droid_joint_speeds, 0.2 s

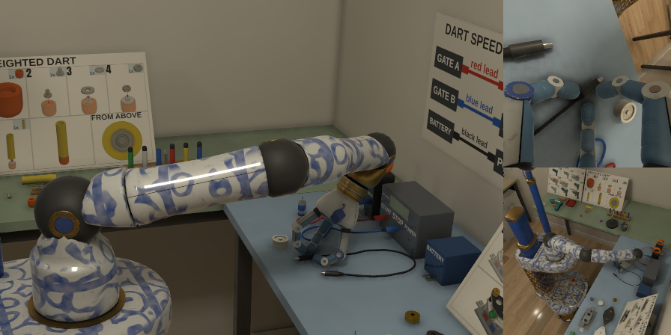R joints 25 76 66 61 -46 102 -81, 533 44 6, -53 7 -85, -29 92 26, 23, tips 0 -19 132, 17 10 132, -17 11 132. Torso joints 473. Base. Camera -169 -1089 722, 42 83 -37, 90 -44 3

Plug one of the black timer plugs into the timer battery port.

[0.00, 0.00, 0.00, 0.01, 0.00, -0.01, 0.00, 0.90, 0.000, 0.021, -0.001, -0.018, -0.007, 0.004, 0.019, -0.008, 0.001, -0.001, 0.000, 0.000, 0.00]
